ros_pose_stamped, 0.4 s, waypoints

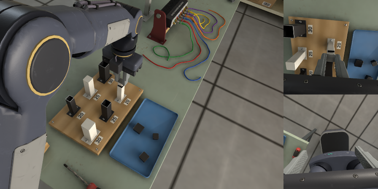R 375 41 359, 0 0 -100, 0 -100 0, 110. L 268 655 129, 0 0 -100, 83 -56 0, 19. Camera 241 248 626, 15 56 -81, 99 -9 12
right_pose: {position: {x: 0.3749, y: 0.0407, z: 0.3595}, orientation: {x: 1.000, y: 0.000, z: -0.001, w: 0.001}}
right_gripper: {position: 0.1100}
left_pose: {position: {x: 0.2679, y: 0.6545, z: 0.1291}, orientation: {x: -0.883, y: -0.469, z: 0.000, w: 0.000}}
left_gripper: {position: 0.0189}

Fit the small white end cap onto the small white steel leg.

right_pose: {position: {x: 0.3748, y: 0.0406, z: 0.3595}, orientation: {x: 1.000, y: 0.000, z: -0.001, w: 0.000}}
left_pose: {position: {x: 0.2683, y: 0.6545, z: 0.1193}, orientation: {x: -0.881, y: -0.472, z: 0.001, w: 0.000}}
left_gripper: {position: 0.0000}
